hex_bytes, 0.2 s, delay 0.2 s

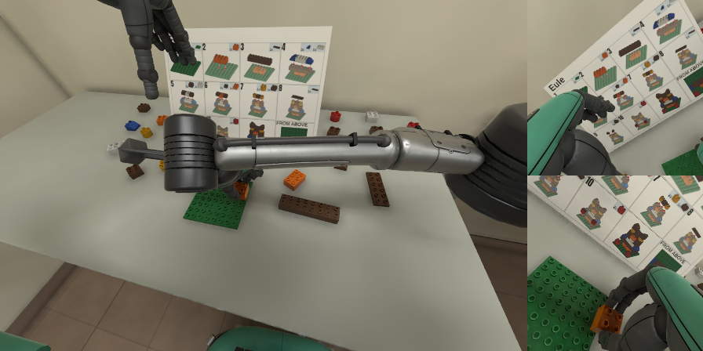R -70 321 243, 0 100 0, 21 -1 98, 25, tips 15 25 124, 24 65 126, 7 66 125, -10 43 56, -22 41 51. L -146 112 309, 0 100 0, -18 0 -98, 96, tips 15 12 123, 21 -106 124, 4 -106 125, -13 -107 122, -28 -104 102. Base. Head 11 33. Camera 382, -4 76 64, 100 6 0

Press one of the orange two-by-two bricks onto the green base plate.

8727FC8637F380981CE4A800800800800800800800800800800800800800800800800800800800800800000800800800800800800800800800800800800800800800800800800800800
